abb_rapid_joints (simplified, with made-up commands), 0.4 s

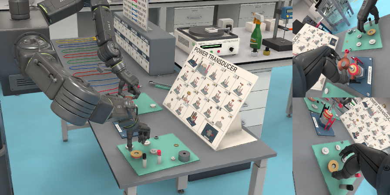R joints 90 82 -125 131 42 -31 36, 380 -254 60, 0 0 -100, 82 57 0, 52, tips 13 7 104, 20 72 105, 5 72 106, -8 34 55, -18 33 50. L joints 115 15 -133 121 42 -35 91, 426 -31 134, 0 0 -100, -71 71 0, 20, tips 14 -17 91, 14 -61 92, 6 -37 54, -8 -35 49, -18 -35 44. Torso joints 784. Base. Camera 9 -1325 753, 32 85 -41, 94 -35 2
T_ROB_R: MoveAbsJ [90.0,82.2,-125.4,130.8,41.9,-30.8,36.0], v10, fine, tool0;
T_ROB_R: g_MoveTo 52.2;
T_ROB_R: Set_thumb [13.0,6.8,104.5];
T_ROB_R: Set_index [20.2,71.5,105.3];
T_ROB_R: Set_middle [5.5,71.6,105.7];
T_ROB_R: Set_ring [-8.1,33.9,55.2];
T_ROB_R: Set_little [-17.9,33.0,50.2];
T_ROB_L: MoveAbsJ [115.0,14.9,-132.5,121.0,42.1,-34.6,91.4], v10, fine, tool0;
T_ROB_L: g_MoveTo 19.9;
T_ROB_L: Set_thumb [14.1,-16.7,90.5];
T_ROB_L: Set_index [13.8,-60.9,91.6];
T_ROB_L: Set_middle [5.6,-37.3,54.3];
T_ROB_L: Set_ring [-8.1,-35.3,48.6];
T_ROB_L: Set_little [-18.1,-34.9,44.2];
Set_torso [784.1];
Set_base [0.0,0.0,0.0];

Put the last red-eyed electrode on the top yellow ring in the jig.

T_ROB_R: MoveAbsJ [90.0,82.2,-125.4,130.7,41.9,-30.8,36.0], v10, fine, tool0;
T_ROB_R: g_MoveTo 51.8;
T_ROB_R: Set_thumb [13.0,7.1,104.5];
T_ROB_R: Set_index [20.3,71.4,105.3];
T_ROB_R: Set_middle [5.5,71.4,105.7];
T_ROB_R: Set_ring [-8.2,34.1,54.5];
T_ROB_R: Set_little [-17.7,33.1,50.2];
T_ROB_L: MoveAbsJ [114.8,15.0,-132.5,120.8,41.9,-34.5,91.5], v10, fine, tool0;
T_ROB_L: g_MoveTo 16.8;
T_ROB_L: Set_thumb [13.1,-17.7,89.6];
T_ROB_L: Set_index [13.9,-56.9,90.6];
T_ROB_L: Set_middle [5.6,-37.3,56.3];
T_ROB_L: Set_ring [-8.1,-35.3,50.7];
T_ROB_L: Set_little [-17.7,-34.7,44.9];
